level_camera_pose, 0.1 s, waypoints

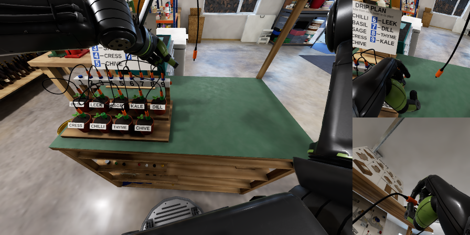R 147 -299 447, 30 0 95, 0 -100 0, 1, tips 18 35 106, 19 57 107, 6 45 63, -10 43 56, -22 42 51. L -9 171 409, 66 71 26, 37 0 -93, 20, tips 17 -23 106, 17 -71 108, 6 -44 74, -10 -40 66, -21 -40 59. Base. Camera 493, 0 74 67, 100 0 0
R537425362530500595500400500001t500500500i500500500m500500500r500500500l500500500 L498543352566571526537500407020t500500500i500500500m500500500r500500500l500500500 B500500500

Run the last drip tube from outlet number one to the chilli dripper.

R537425362530501595499400501000t502514493i503487492r500498501 L498543352566571526537499407019t500500501i500499500 B500499500
